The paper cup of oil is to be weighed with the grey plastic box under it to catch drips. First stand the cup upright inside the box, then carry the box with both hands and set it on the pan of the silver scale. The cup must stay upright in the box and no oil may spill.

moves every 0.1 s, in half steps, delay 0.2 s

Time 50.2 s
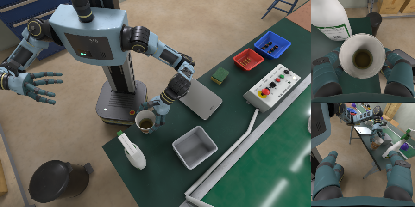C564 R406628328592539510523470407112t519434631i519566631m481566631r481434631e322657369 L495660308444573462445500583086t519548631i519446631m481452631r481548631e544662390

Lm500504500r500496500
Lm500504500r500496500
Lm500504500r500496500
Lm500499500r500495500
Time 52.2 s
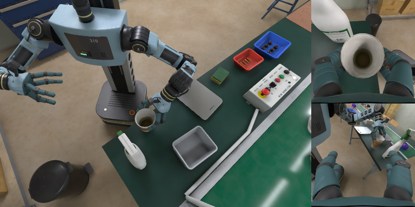C564 R406628328592539510523470407112t519434631i519566631m481566631r481434631e322657369 L496653308444574462445500583078t519545631i519451632m481459631r481539631e546658387

L557418473499470501500
L572440465499464501500
L579460461500462500500
L582478458499460499500
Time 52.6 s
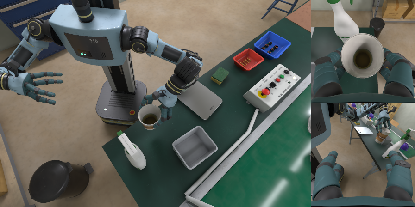C564 R406628328592539510523470407112t519434631i519566631m481566631r481434631e322657369 L502638304448574457436500577077t519545631i519452632m481460631r481538631e550648382

L585490458499458499500
L585498458497456500500
L585502458499456499500
L583504457499458499500i500503500
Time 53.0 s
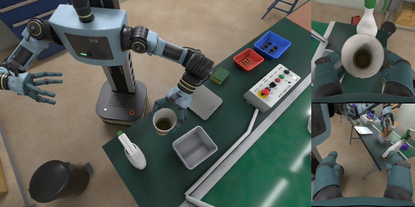C564 R406628328592539510523470407112t519434631i519566631m481566631r481434631e322657369 L515633297458574447421499561077t519545631i519452632m481460631r481538631e551644382

L583502457499458499500
L583502457499458499500
L580502460499458499500i500502500
L575502462499462499500e507468502
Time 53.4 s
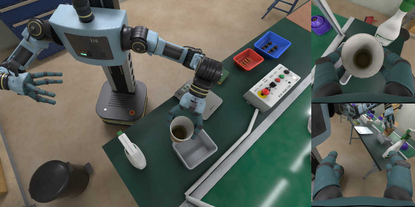C564 R406628328592539510523470407112t519434631i519566631m481566631r481434631e322657369 L530634289472573438409499541076t519545631i519452632m481460631r481538631e552642382

L563502468499466499500
L549502476499474499500
L534500484499480499500
L519500491
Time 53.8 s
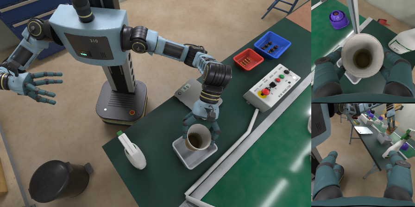C564 R406628328592539510523470407112t519434631i519566631m481566631r481434631e322657369 L543634282486573433402499520076t519545631i519452632m481460631r481538631e553637382

hold
hold
hold
hold
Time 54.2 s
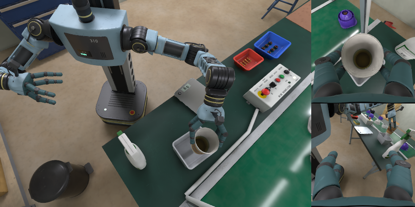C564 R406628328592539510523470407112t519434631i519566631m481566631r481434631e322657369 L548635280492573432401499512076t519544631i519452632m481460631r481538631e553635382

L500512503
L499528501
L500554500
L500572500
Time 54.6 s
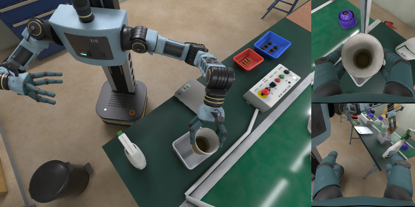C564 R406628328592539510523470407112t519434631i519566631m481566631r481434631e322657369 L548635280492573432401500511076t519544631i519452632m481460631r481538631e553636382

L501584499
L500584500
L500572500
L499558501
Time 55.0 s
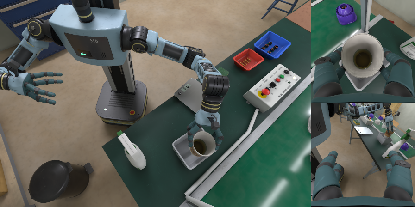C564 R406628328592539510523470407112t519434631i519566631m481566631r481434631e322657369 L548646279492573432401500511076t519544631i519452632m481460631r481538631e551644383

L499542501e495516510
L497532503t500499500m500505500r500496500
L500518503i500501500m500502500r500499500
Lt500501500i500499500m500499500r500501500
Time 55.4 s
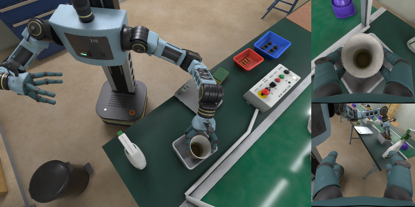C564 R406628328592539510523470407112t519434631i519566631m481566631r481434631e322657369 L548657279492573432401500511076t519544631i519452632m481460631r481538631e550650385

Lt500503500i500496500m500497500r500503500
L497498503t500505500i500494500m500495500r500505500
Lt500513500i500487500m500484500r500519500
Lt500509500i500491500m500486500r500516500
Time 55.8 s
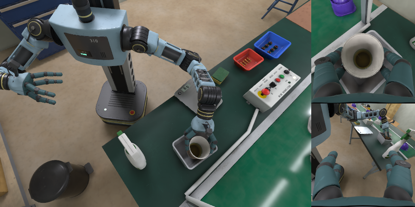C564 R406628328592539510523470407112t519434631i519566631m481566631r481434631e322657369 L548659279492573432401500511079t519546631i519451632m481459631r481540631e549651386

Li500497499
Li500502499
hold
hold
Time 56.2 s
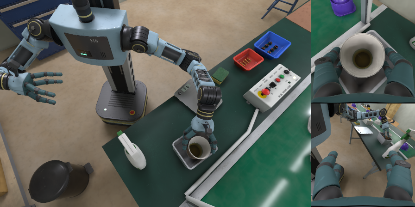C564 R406628328592539510523470407112t519434631i519566631m481566631r481434631e322657369 L548660279492573432401500511099t519556631i519441632m481445632r481555632e549651386

L501486510
L501472521
L502452534
L502440542
L504442543500498500500
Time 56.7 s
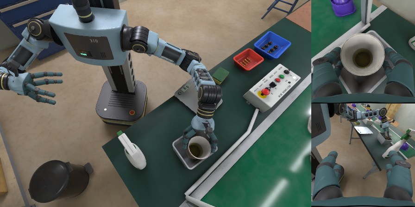C564 R406628328592539510523470407112t519434631i519566631m481566631r481434631e322657369 L549659280492573432401500511097t519557631i519444631m481444632r481556631e549651386

L507452537501496501500t500494500i500506500m500505500r500495500
L515470530504492510500t500488500i500512500m500511500r500489500
L526488525505486520500t500488500i500512500r500489500
L535502519506482527500t500488500i500511500m500510500r500489500
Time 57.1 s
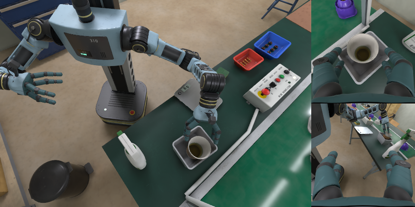C564 R406628328592539510523470407112t519434631i519566631m481566631r481434631e322657369 L549649287493573432401500510094t519555631i519445631m481445632r481556631e549652387

L541514517508478531500t500488500i500512500m500510500r500489500
L542518515508478531500t500488500i500512500m500510500r500489500
L542522515508476531500t500488500i500512500m500510500r500489500
L542522515508476531500t500488500i500512500m500511500r500489500
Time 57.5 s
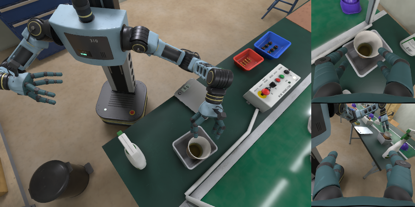C564 R406628328592539510523470407112t519434631i519566631m481566631r481434631e322657369 L555649290489574433401486501064t519539631i519459631m481457632r481542632e549653387

L543522514508476531500t500488500i500512500m500512500r500488500
L539518512508478531500t500489500i500512500m500513500r500488500
L535516511506480527500t500494500i500506500m500513500r500488500
L528512509505484523500t500497500i500506500m500507500r500494500
